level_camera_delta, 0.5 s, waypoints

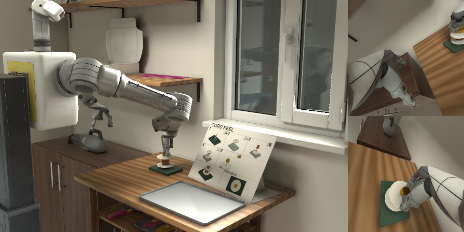R -44 585 1995, -1 100 0, -20 0 98, 11, tips 17 33 121, 17 74 123, 7 47 78, -11 44 68. L -387 456 2085, 0 100 0, -61 0 -79, 104, tips 9 11 133, 26 -112 135, 7 -113 135, -11 -43 71. Base. Camera 673, 0 19 98, 100 1 0

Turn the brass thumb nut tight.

R499500501500616501489t501509499i501492497m500500495r500501494 L500500500500500500499t500500500i500500501m500501499r500500500 B500500500
